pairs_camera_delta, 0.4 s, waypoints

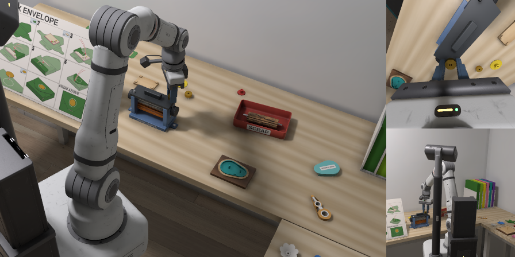R -68 -105 1647, -6 71 71, -26 -69 67, 26. Base. Camera 1205, 6 -71 -70

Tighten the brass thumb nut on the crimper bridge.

position x=+1 y=+0 z=+0 rotation rx=-3.0 ry=+36.5 rz=+36.6 grip=-12 | base forward=+0 left=+0 turn_left=+0.0
